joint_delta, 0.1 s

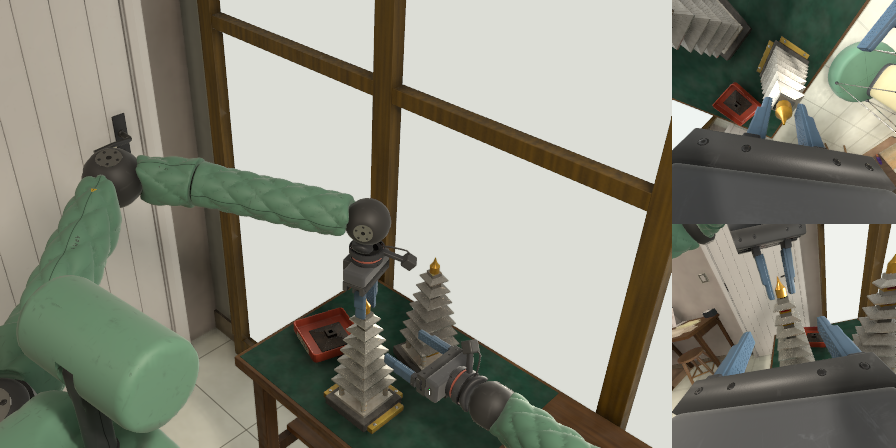R joints 89 63 -108 119 -145 -23 -137, 703 -124 245, 28 96 0, 96 -28 0, 88. L joints 106 27 -100 103 103 -84 -16, 738 -11 280, 0 0 -100, -100 -1 0, 33. Torso joints 644. Camera -350 -586 1314, 71 42 -56, 51 -86 -1

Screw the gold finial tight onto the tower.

R499500500500500500499500 L516497480499513515786500
